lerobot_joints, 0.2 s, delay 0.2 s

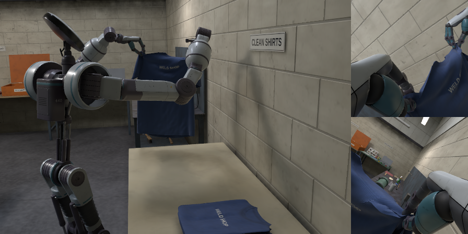R joints 84 35 -28 74 81 -73 -19, 854 -236 682, 35 35 -87, 63 61 49, 0, tips 21 48 153, 31 66 156, 6 64 154. L joints 89 44 -44 110 60 -73 32, 712 115 710, 45 -22 -86, -78 37 -51, 0, tips 22 -51 151, 31 -69 156, 6 -63 153. Torso joints 568. Base. Camera -1045 -1544 774, 77 60 -22, 61 -79 -3
{"right_j1.pos": 83.6, "right_j2.pos": 34.7, "right_j3.pos": -28.2, "right_j4.pos": 74.0, "right_j5.pos": 80.6, "right_j6.pos": -73.2, "right_j7.pos": -18.6, "right_grip.pos": 0, "right_thumb_x.pos": 21.3, "right_thumb_y.pos": 47.7, "right_thumb_z.pos": 153.5, "right_index_x.pos": 31.0, "right_index_y.pos": 66.5, "right_index_z.pos": 155.6, "right_middle_x.pos": 6.3, "right_middle_y.pos": 63.7, "right_middle_z.pos": 154.1, "left_j1.pos": 89.1, "left_j2.pos": 43.6, "left_j3.pos": -44.2, "left_j4.pos": 109.6, "left_j5.pos": 59.9, "left_j6.pos": -73.3, "left_j7.pos": 32.3, "left_grip.pos": 0, "left_thumb_x.pos": 21.9, "left_thumb_y.pos": -51.4, "left_thumb_z.pos": 151.4, "left_index_x.pos": 30.6, "left_index_y.pos": -69.1, "left_index_z.pos": 155.5, "left_middle_x.pos": 6.2, "left_middle_y.pos": -63.3, "left_middle_z.pos": 152.8, "t1.pos": 568.2, "forward.pos": 0.0, "left.pos": 0.0, "turn_left.pos": 0.0}

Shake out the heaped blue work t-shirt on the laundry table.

{"right_j1.pos": 88.2, "right_j2.pos": 26.2, "right_j3.pos": -29.1, "right_j4.pos": 56.9, "right_j5.pos": 82.9, "right_j6.pos": -72.8, "right_j7.pos": -32.4, "right_grip.pos": 0, "right_thumb_x.pos": 25.7, "right_thumb_y.pos": 83.2, "right_thumb_z.pos": 137.3, "right_index_x.pos": 28.3, "right_index_y.pos": 40.8, "right_index_z.pos": 143.4, "right_middle_x.pos": 6.3, "right_middle_y.pos": 53.8, "right_middle_z.pos": 148.8, "left_j1.pos": 91.0, "left_j2.pos": 41.9, "left_j3.pos": -47.6, "left_j4.pos": 114.0, "left_j5.pos": 49.0, "left_j6.pos": -82.9, "left_j7.pos": 44.9, "left_grip.pos": 0, "left_thumb_x.pos": 25.5, "left_thumb_y.pos": -79.9, "left_thumb_z.pos": 138.1, "left_index_x.pos": 28.4, "left_index_y.pos": -43.4, "left_index_z.pos": 143.4, "left_middle_x.pos": 6.8, "left_middle_y.pos": -55.1, "left_middle_z.pos": 148.4, "t1.pos": 568.3, "forward.pos": -0.2, "left.pos": 0.0, "turn_left.pos": 0.0}
